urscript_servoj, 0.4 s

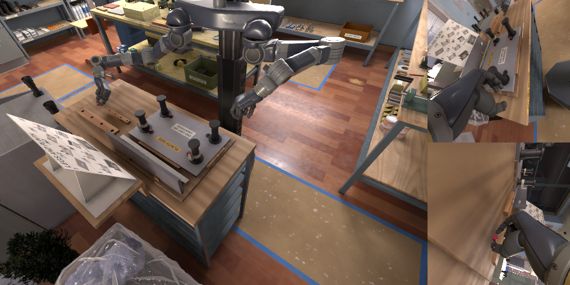R joints 83 60 -55 44 104 -89 -153, 460 -578 886, 76 -6 -65, 7 100 0, 12, tips 15 28 124, 15 66 126, 7 44 74, -10 40 66, -21 39 59. L joints 95 97 -83 115 125 -67 -47, 347 272 1021, 0 0 -100, -45 89 0, 30, tips 15 -24 124, 24 -69 126, 6 -69 125, -10 -40 66, -21 -39 59. Torso joints 560. Base. Camera 985 506 1605, -57 -35 -75, -48 88 -4
servoj([1.4550, 1.0492, -0.9593, 0.7719, 1.8187, -1.5498, -2.6692]) # right
rq_move(224) # right
set_thumb([0.015, 0.028, 0.124]) # right
set_index([0.015, 0.066, 0.126]) # right
set_middle([0.007, 0.044, 0.074]) # right
set_ring([-0.010, 0.040, 0.066]) # right
set_little([-0.021, 0.039, 0.059]) # right
servoj([1.6560, 1.6878, -1.4452, 2.0069, 2.1867, -1.1655, -0.8177]) # left
rq_move(176) # left
set_thumb([0.015, -0.024, 0.124]) # left
set_index([0.024, -0.069, 0.126]) # left
set_middle([0.006, -0.069, 0.125]) # left
set_ring([-0.010, -0.040, 0.066]) # left
set_little([-0.021, -0.039, 0.059]) # left
set_torso([0.560])
set_base([0.000, 0.000, 0.0000])

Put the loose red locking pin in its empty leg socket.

servoj([1.4583, 1.0474, -0.9592, 0.7767, 1.8174, -1.5507, -2.6678]) # right
rq_move(253) # right
set_thumb([0.015, 0.034, 0.124]) # right
set_index([0.016, 0.057, 0.125]) # right
set_ring([-0.010, 0.041, 0.066]) # right
set_index([0.024, -0.070, 0.126]) # left
